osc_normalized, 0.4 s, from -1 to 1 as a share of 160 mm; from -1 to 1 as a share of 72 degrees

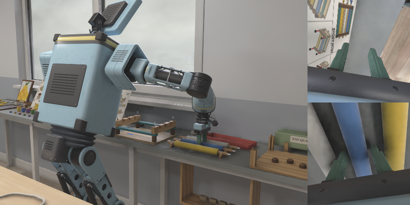R 381 -472 786, -1 -1 -100, -100 3 1, 48. L 400 299 933, 0 0 -100, -100 3 0, 40. Base. Camera -1097 -1169 1274, 81 56 -16, 57 -82 1

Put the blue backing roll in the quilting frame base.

[-0.003, -0.001, -0.002, 0.004, -0.005, 0.000, 1.00, 0.000, 0.000, 0.000, 0.000, 0.000, 0.000, 0.27, 0.000, 0.000, 0.000]
